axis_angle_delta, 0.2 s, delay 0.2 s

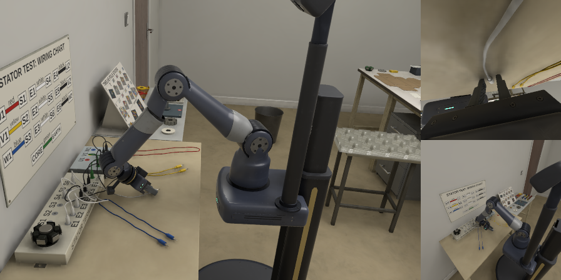R 419 17 16, -55 -45 -70, 64 -77 0, 25. Base. Camera 274 1225 794, -4 -91 -42, -100 2 7

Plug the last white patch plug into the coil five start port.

position: 0.0 0.0 -0.3; gripper: 0.0
base: 0.0 0.0 0.0
